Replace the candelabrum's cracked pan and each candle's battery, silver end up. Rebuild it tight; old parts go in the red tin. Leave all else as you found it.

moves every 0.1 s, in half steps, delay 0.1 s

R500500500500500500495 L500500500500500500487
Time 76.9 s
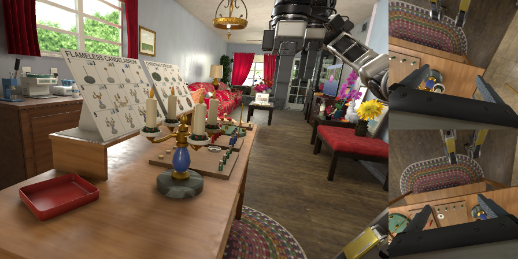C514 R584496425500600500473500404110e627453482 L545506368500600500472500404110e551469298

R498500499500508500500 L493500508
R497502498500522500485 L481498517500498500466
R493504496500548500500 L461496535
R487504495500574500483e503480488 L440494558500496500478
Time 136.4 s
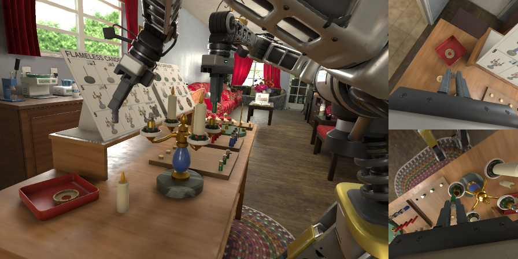C514 R518518421501600501441501419013e562471478 L453523385451587502503500600013e497462315

L441578467
L441578467
L441578467e488540497
L441576467
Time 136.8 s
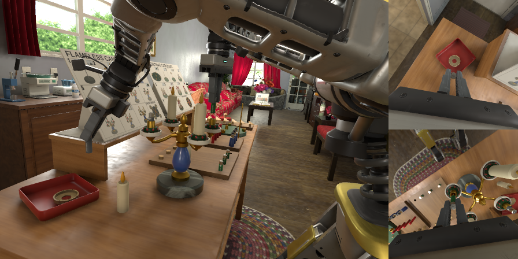C514 R517518420500600500441500419013e560471477 L439541378451587502503500600013e493473312

L441576467
L442574468
L449566472
L463548480
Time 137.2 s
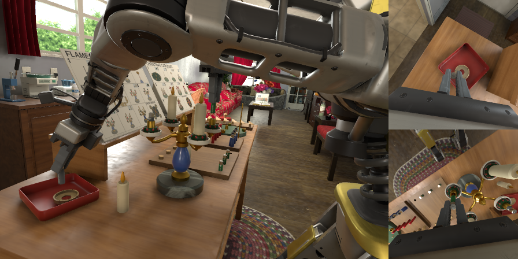C514 R517518420500600500441500419013e560471477 L426558370451587501503500600013e491483313

L477528488
L489512496
hold
hold
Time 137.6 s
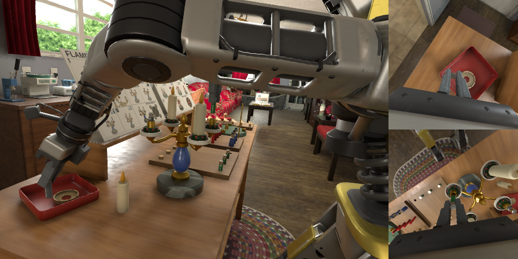C514 R517518420500600500441500419013e560471477 L422563368450587502503500600013e490489314

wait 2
R500502500
R500504500 L500502500
R501506498 L499506502
R501508498 L499510502
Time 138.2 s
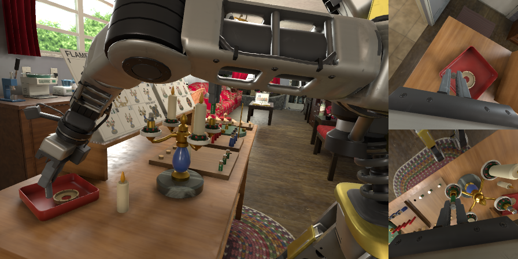C514 R517518420500600500441500419013e560471477 L422564368450587502503500600013e490489314

R500510500 L502510501
R500510500 L502512501
R500510500 L500512500
R500512500 L500512500
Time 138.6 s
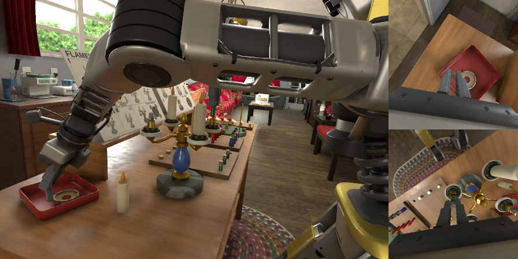C514 R518520419500600500441500419013e560472477 L422566368450587502503500600013e490490315

R500510500 L500512500
R500510500 L500510500
R500510500 L500510500
R500510500 L500512500
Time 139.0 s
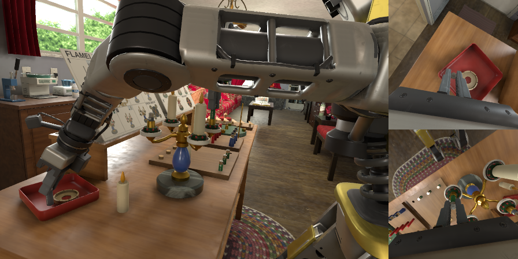C514 R517523419500600500441500419013e560473477 L422568368450587502503500600013e490491315

R500510500 L500512500
R500510500 L500510500
R500510500 L500510500
R500510500 L500510500
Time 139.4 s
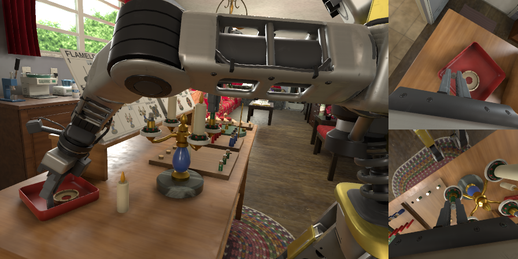C514 R517525419500600500441500419013e560474478 L422571368450587502503500600013e490493316

R500510500 L500510500
R500510500 L500506500
R500510500
R500510500
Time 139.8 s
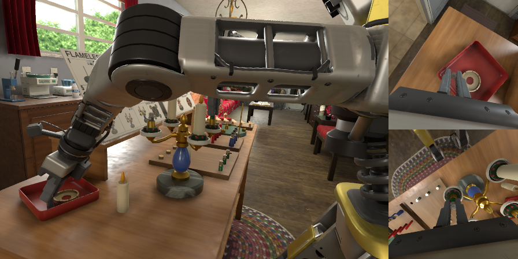C514 R517527419500600500441500419013e559475478 L422573368450587502503500600013e490494316

R500510500
hold
R500502500
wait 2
R500500500500500500513 L500500500500500500513
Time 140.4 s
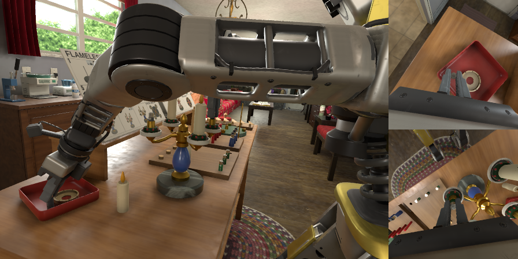C514 R518529419500600500441500419013e559476478 L422573368450587502503500600013e490494316

hold
hold
hold
R500494500e503490499 L500494500
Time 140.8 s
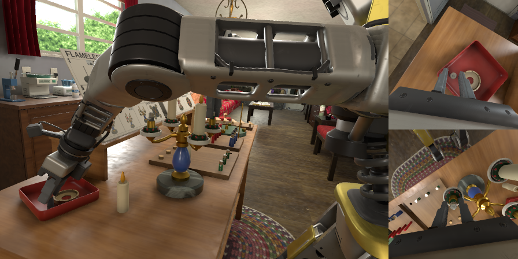C514 R518529419500600500441500419026e559476478 L422573368450587502503500600026e490494316

R500480500 L500480500
R502456501 L502454501
R502430504 L503428502
R510434511501492503506 L520418510500500500503e505444487
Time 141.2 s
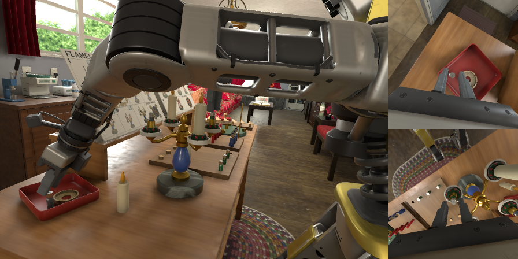C514 R518522420500600500441500419026e560473478 L422566368450587502503500600026e490491315

R519464523502480508500 L549428527e507444492
R526490534503470511504 L567436540500498500500
R530500536503468511500 L574440544
R529506534505468512500 L576442545500500500504
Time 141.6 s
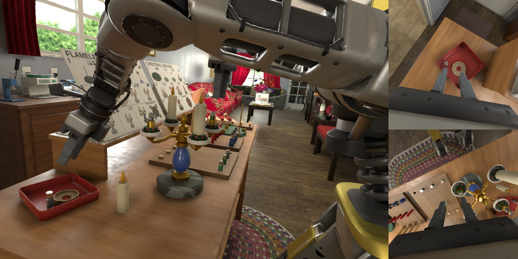C514 R521515424495600501453498412036e566471481 L431551374450587502503500600029e491480313

R524514530505468512500 L576442545
R520522526503468511500 L576442545498498499503
R517530522505468512500 L576442545
R513540517503468514500 L576442545e516456528
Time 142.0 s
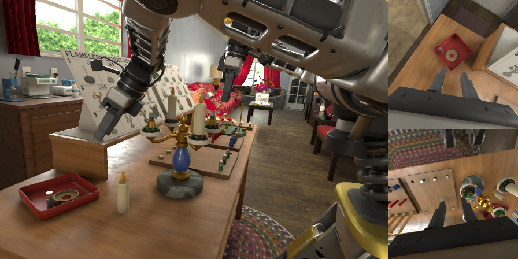C514 R527518432484599501479498402036e576475488 L450537384450586501502500600036e493471315

R509550512502468513500 L574442544e518456532
R507566511504472509500 L573444546e519462535
R505582508503480507500e525536513 L570448542e519466535
R504592505501490505500e515538506 L557456534
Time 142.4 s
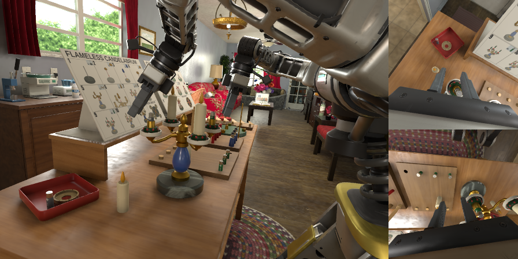C514 R529531434476597499502500400036e584483493 L467524394450586501502500600036e497462322

R503598502501496503500e508540507 L538470522
R502600501 L519484511
R500596500 L507494504
R500578500
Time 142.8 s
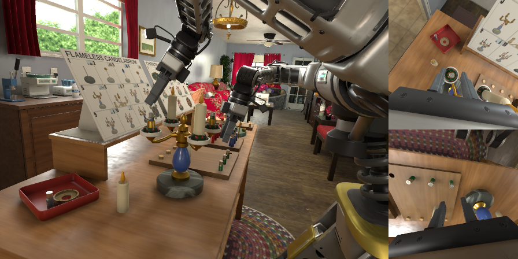C514 R530553435474597499505500400036e586492494 L474518398450587501502500600036e500457327

R500550500
R500526500
R500510500
hold
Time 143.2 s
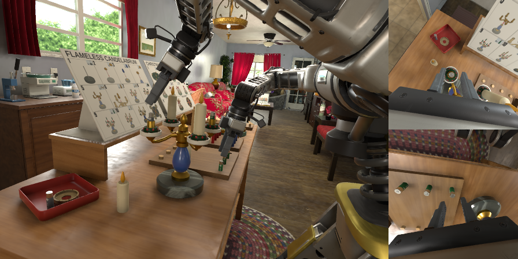C514 R530563435474597499505500400036e585498494 L474518398450587501502500600036e500457327

R500500500
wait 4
R498508499 L500510500
R497520501 L500520500
R497534501 L500534500
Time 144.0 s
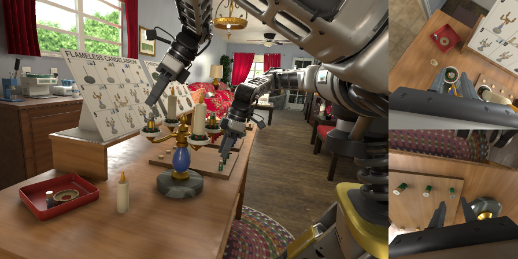C514 R530565435474597499505500400036e585499493 L474519398450587501502500600036e500457327

R500540500 L500542500
R500534500 L500536500
R500524500 L500524500
R500512500 L502512501
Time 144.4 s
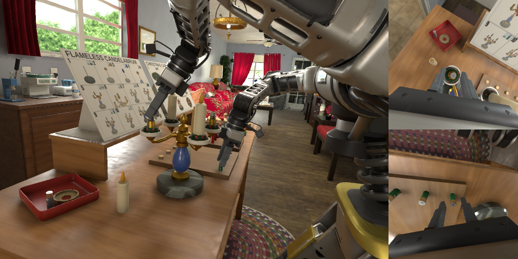C514 R529572435474597499505500400036e584502493 L474527398450587501502500600036e498461328

hold
L500500500
R500500500500500500464 L500500500500500500464
hold
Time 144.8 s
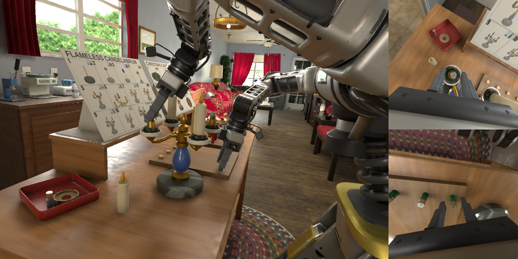C514 R529573435474597499505500400036e584503493 L474528398450587501502500600036e498461328

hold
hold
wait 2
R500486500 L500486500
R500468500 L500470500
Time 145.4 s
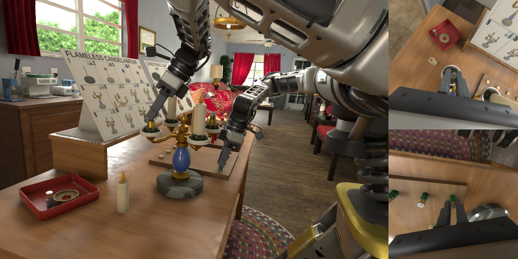C514 R529573435474597499505500400013e584503493 L474528398450587501502500600013e498461328

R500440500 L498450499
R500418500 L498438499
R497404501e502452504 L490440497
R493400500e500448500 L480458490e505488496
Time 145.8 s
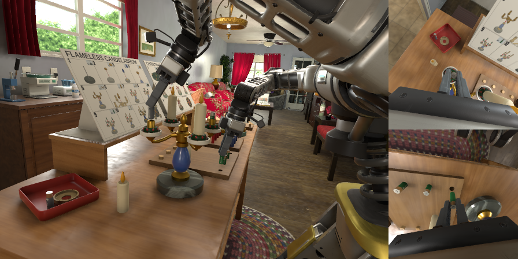C514 R529561435474597499505500400014e585498494 L474518398450587501502500600013e500458327

R487398499e495452497 L456502483e496506484
R482398499e490456494 L435546476
R472400500e483456490 L426564472
R463404499e474454485 L426564472
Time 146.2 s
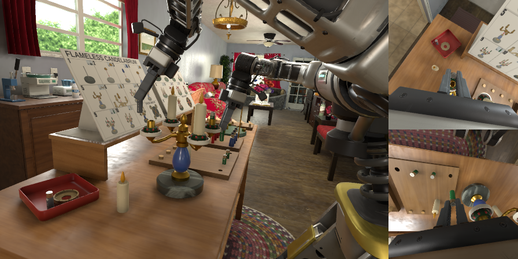C514 R527538435474597499505500400013e585487493 L465518395450587501502500600013e499459324

R453410497 L429564471
R442416496 L427566470
R431426487 L426566472
R424438476 L426564472
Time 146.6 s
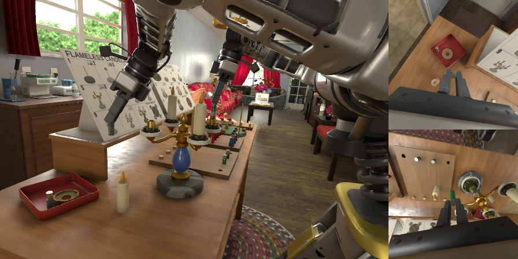C514 R519520435474597499505500400013e577478489 L450530389450587501502500600013e494468320

R420460459 L427564470
R419480445 L427564470
R423504433 L426564472
R429520428e434492435 L428564473
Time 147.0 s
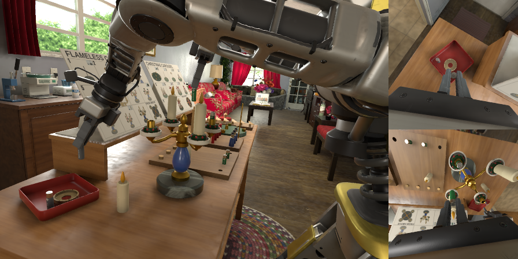C514 R499508426475597499505500400013e561472478 L432547382450587500502500600013e491479320

R433528425 L433560476
R436528424 L439552478
R438530428 L454538484
R443526436 L472524493
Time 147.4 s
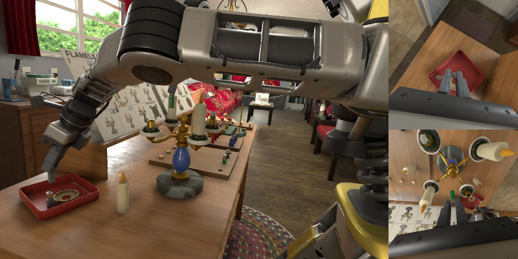C514 R484513410475597499505500400013e547471462 L417560376450587500502500600013e490491325

R459520452 L488510497
R473514470
R487508487
hold
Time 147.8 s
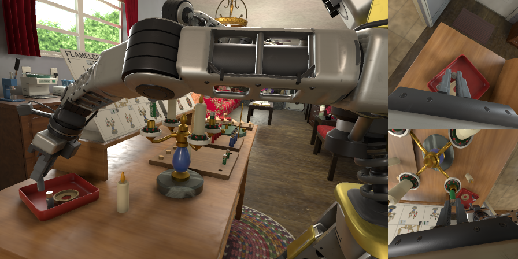C514 R475517399474597499505500400013e539473450 L413564375450587501502500600013e490495327

hold
hold
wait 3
R502502501 L499502502
R502504501 L499506502
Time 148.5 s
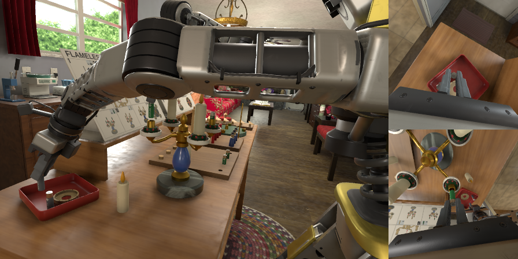C514 R474517398474597499505500400013e539474450 L413563375450587501502500600013e490495327

R502508501 L502510501
R500510500 L502510501
R500510500 L500510500
R500510500 L500512500
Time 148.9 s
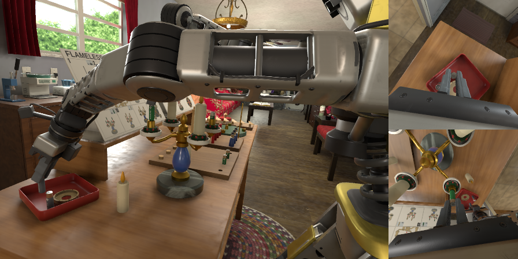C514 R474519399474597499505500400013e539474450 L413565375450587501502500600013e490496327

R500510500 L500512500
R500512500 L500510500
R500512500 L500510500
R502510501 L500510500
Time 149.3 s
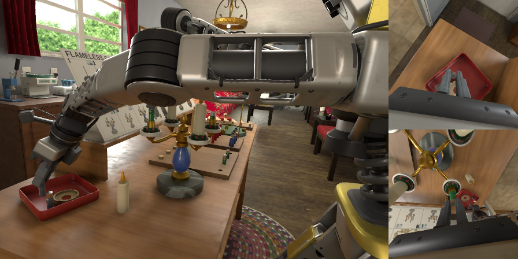C514 R474522398474597499505500400013e539475451 L413568375450587501502500600013e490497328

R502510501 L500510500
R502510501 L500510500
R500512500 L500512500
R500512500 L500512500
